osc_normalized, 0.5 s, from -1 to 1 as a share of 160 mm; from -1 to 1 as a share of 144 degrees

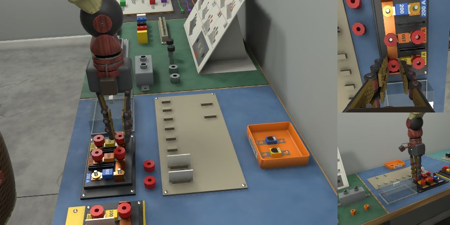R 458 139 60, 0 0 -100, -99 -17 0, 23. Camera 696 -511 583, -15 81 -57, 99 15 -4

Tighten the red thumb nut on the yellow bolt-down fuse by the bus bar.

[0.003, -0.001, 0.000, 0.000, 0.002, -0.362, 0.42]
